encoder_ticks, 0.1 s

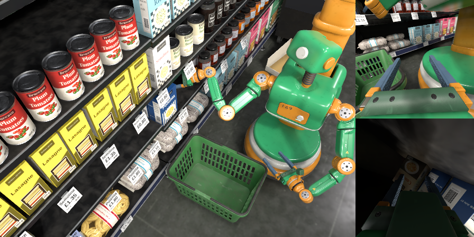R joints 60 16 67 122 -14 -85 106, 289 -587 524, 50 -82 -27, 68 57 -47, 58. L joints 40 29 -72 58 -38 89 -120, 244 2 281, -52 -85 -7, -85 52 -4, 80. Torso joints 195. Camera 1073 68 1501, -50 -38 -78, -55 83 -4
2733,2230,2807,3437,1889,1082,3253,58,2506,2376,1234,2711,1617,3055,677,80,195

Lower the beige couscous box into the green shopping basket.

2777,2243,2858,3413,1942,1073,3277,58,2506,2376,1234,2712,1617,3055,678,80,195
